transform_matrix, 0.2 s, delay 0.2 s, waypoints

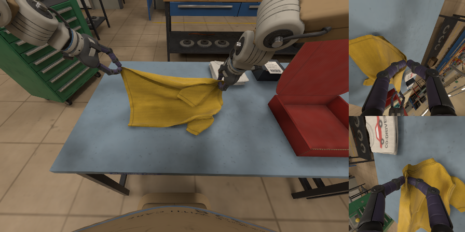R 549 -187 142, 56 -1 -83, -83 0 -56, 0, tips 0 -10 144, 0 7 143. L 553 210 208, 55 -35 -76, 83 10 55, 0, tips 0 7 147, 0 -8 148. Base. Head 0 52. Camera 105 1 484, 61 0 -79, 0 -100 0
right matrix: -0.008 -0.828 0.561 0.549 -1.000 0.005 -0.007 -0.187 0.004 -0.561 -0.828 0.142; gripper: 0.000; thumb: 0.000 -0.010 0.144; index: 0.000 0.007 0.143
left matrix: 0.117 0.830 0.546 0.553 0.931 0.100 -0.352 0.210 -0.347 0.549 -0.761 0.208; gripper: 0.000; thumb: 0.000 0.007 0.147; index: 0.000 -0.008 0.148
base: 0.000 0.000 0.000
head: -0.001 0.907

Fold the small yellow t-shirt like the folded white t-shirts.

right matrix: -0.004 -0.839 0.544 0.583 -1.000 0.006 0.002 -0.187 -0.005 -0.544 -0.839 0.111; thumb: 0.000 0.009 0.134; index: 0.000 -0.020 0.128
left matrix: 0.117 0.826 0.551 0.587 0.930 0.103 -0.352 0.210 -0.347 0.554 -0.757 0.177; thumb: 0.000 -0.020 0.130; index: 0.000 0.031 0.122
